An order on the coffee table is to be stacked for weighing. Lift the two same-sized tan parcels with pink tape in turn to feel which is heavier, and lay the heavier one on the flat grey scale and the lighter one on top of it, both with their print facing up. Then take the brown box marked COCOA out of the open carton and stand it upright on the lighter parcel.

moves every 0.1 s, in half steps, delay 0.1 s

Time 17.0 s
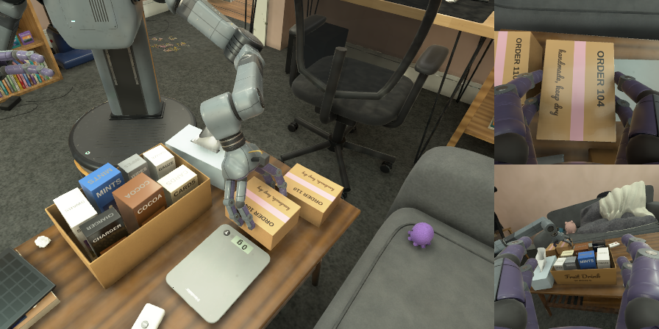C544 R360600420585507449448522417151t522413676i522587676m478587676r478413676e259645537 L511661381540585465435499424114t522570677i522437677m478436676r478568676e498614510

hold
hold
hold
L501514501499498499500
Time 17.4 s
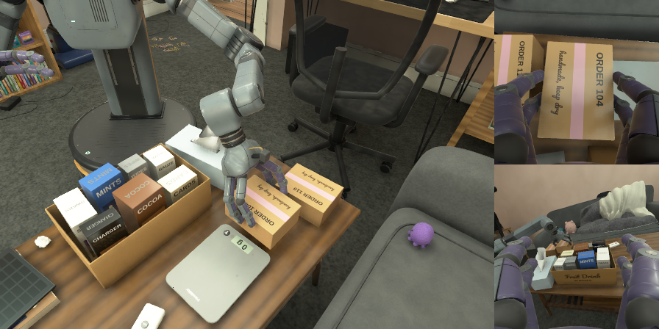C544 R360600420585507449448522417151t522413676i522587676m478587676r478413676e259645537 L511660381540585465435499424114t522570677i522437677m478436677r478568676e498614509

L503532503
L502542504499498499500
L502536504
L502528504499498499500
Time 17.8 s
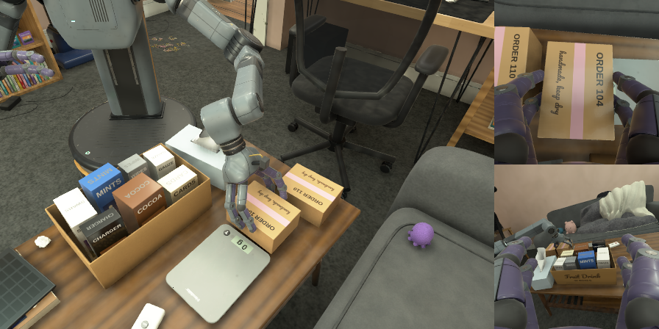C544 R360601420585507449448522417151t522413676i522587676m478587676r478413676e259645537 L511667381541584465436499423114t522570677i522437677m478436677r478568676e497615510

L501518501
hold
L500500503
hold
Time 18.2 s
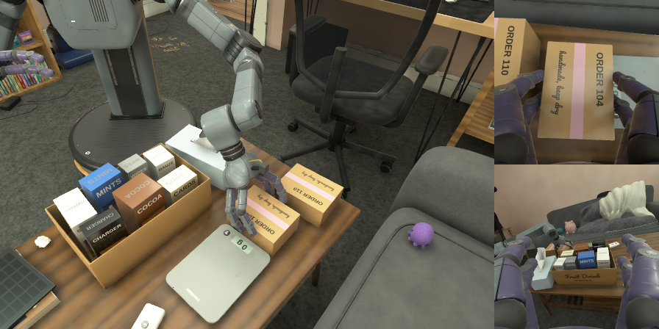C544 R360601420585507449448522417151t522413676i522587676m478587676r478413676e259645537 L512671382542584465437499423114t522570677i522437677m478436677r478568676e497617511

hold
L500500500t500495500i500509500m500511500r500486501
Lt500498500i500503500m500504500r500495500
L500498500t500501500i500499500m500499500r500501500
Lt500502500i500498500m500498500r500502500
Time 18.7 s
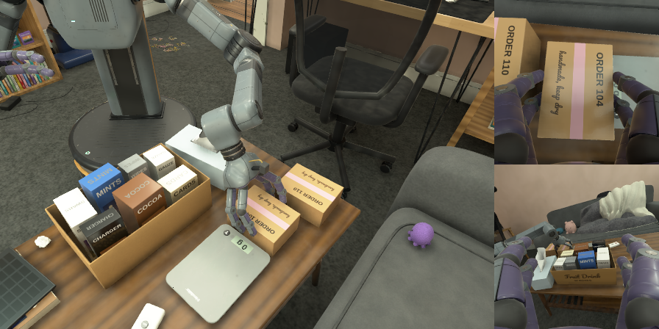C544 R360601420585507449448522417151t522413676i522587676m478587676r478413676e259645537 L512671382542584465437499423115t522570677i522436677m478435676r478568676e497617511

Lt500503500i500497500m500497500r500503500
Lt500504500i500496500m500497500r500504500
Lt500509500i500488500m500488500r500510500
Lt500506500i500488500r500507500
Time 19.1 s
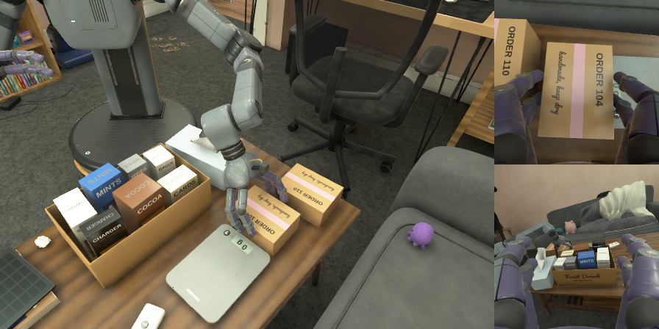C544 R360600420585507449448522417151t522413676i522587676m478587676r478413676e259645537 L512671382542584465437499423122t522574677i522433677m478432676r478572676e497617511

Lt500503499i500492499r500504500
hold
hold
Li500499500
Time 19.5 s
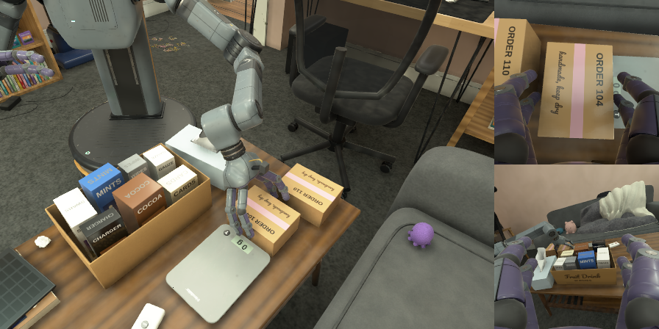C544 R360600420585507449448522417151t522413676i522587676m478587676r478413676e259645537 L512671382542584465437499423139t522580676i522421676m478421676r478580676e497617511

hold
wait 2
L494474503t500496501i500504501m500502501r500496501
L491446510t500492502i500509502m500508502r500490502e506492505
L491426519499500499500t500497501i500503501m500502501r500497501
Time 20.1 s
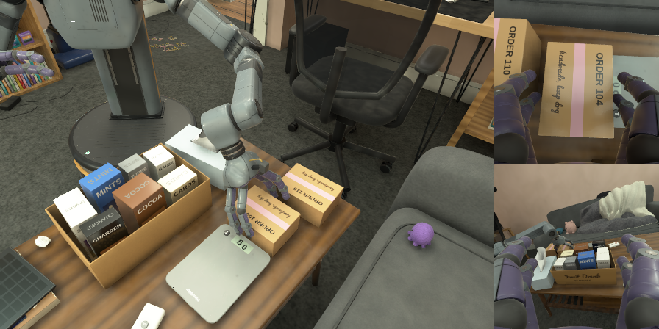C544 R360601420585507449448522417151t522413676i522587676m478587676r478413676e259645537 L511669382542584465437499423139t522579676i522421676m478421677r478579676e498616511

L499424531500500497500t500503499i500497499m500498499r500503499
L524442551495498493500t500504499m500496498
L546466571491498489500
L558486579489500485500
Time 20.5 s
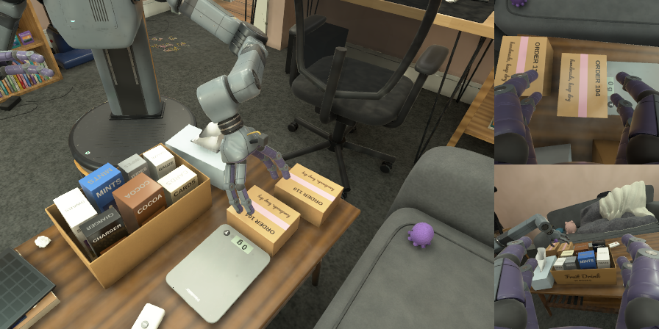C544 R360601420585507449448522417151t522413676i522587676m478587676r478413676e259645537 L512654389544582463437499422137t522578676i522423677m478423677r478577676e503611518

L561494576489500485500
L554500565492500488500
L548502557494500489500
L542510549494500489500
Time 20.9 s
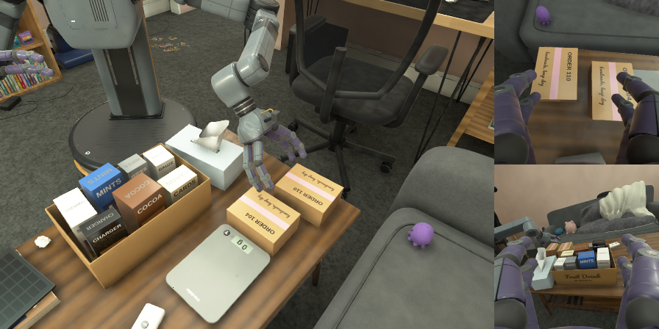C544 R360600420585507449448522417151t522413676i522587676m478587676r478413676e259645537 L525651405553573457437499422138t522578676i522421676m478422676r478578676e513593538

L539522535495500493500
L532530521497500497500
L518520510
hold
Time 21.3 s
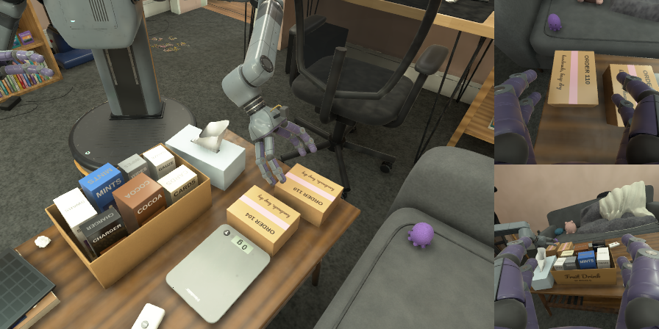C544 R360601420585507449448522417151t522413676i522587676m478587676r478413676e259645537 L534656413557568453437500423138t522578676i522421676m478422676r478578676e516577543

L500498500
hold
L504506498
L510522495
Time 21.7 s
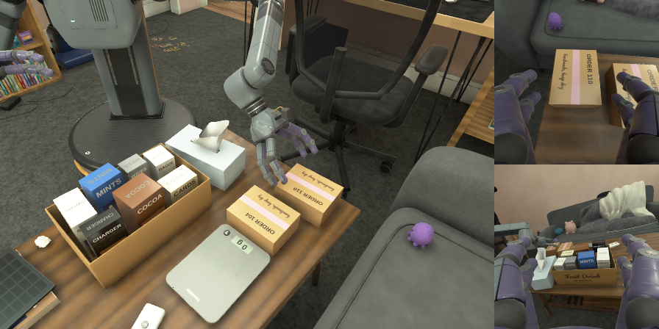C544 R360600420585507449448522417151t522413676i522587676m478587676r478413676e259645537 L534656413557568453437500423138t522578676i522421676m478422676r478578676e516576543

L514540491501498499500
L516556488
L519560485500500500500
L516554488
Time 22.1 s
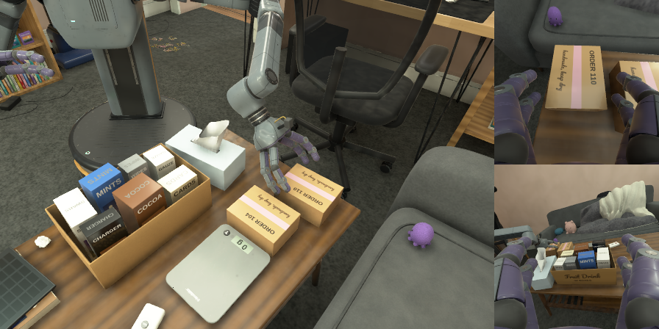C544 R360600420585507449448522417151t522413676i522587676m478587676r478413676e259645537 L537665412557568455438501422138t522578676i522421676m478422676r478578676e515587542

L512546489
L510532492
L507522495
hold
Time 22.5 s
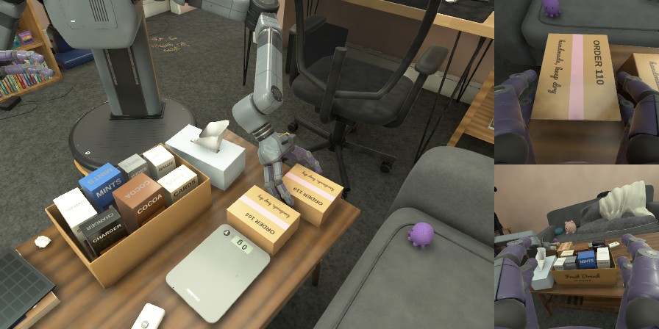C544 R360601420585507449448522417151t522413676i522587676m478587676r478413676e259645537 L540675409557568454437500422138t522578676i522421676m478422676r478578676e513596540

hold
hold
hold
Lt500492500i500505500m500506500r500494500
Lt500486500i500512500m500512500r500488500
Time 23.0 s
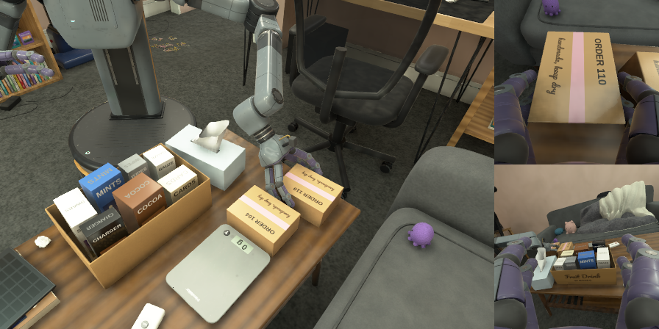C544 R360600420585507449448522417151t522413676i522587676m478587676r478413676e259645537 L541676409557568454437500422138t522578676i522421676m478422676r478578676e512597540

Li500511500m500512500r500488500
Li500511500m500512500r500488500
L500500500t500507500i500501500m500502500r500499500
Lt500502501i500506501m500508501r500493501
